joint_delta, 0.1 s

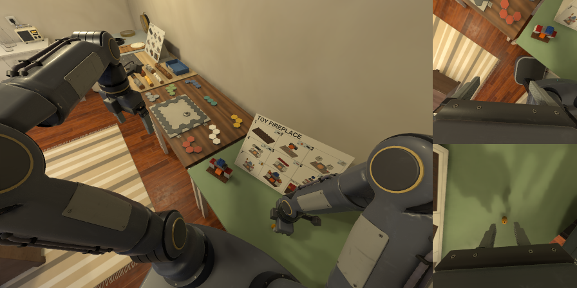R joints -35 42 -19 133 -25 15 123, 306 -109 58, 0 0 -100, -98 -19 0, 38. L joints 25 -10 -1 91 -18 90 -28, 285 438 401, 0 0 -100, 0 -100 0, 110. Torso joints 553. Base. Camera 42 34 763, 59 27 -76, 42 -91 0

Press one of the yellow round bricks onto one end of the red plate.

R499500501499500501500500 L500501500500500500500500 B500500500
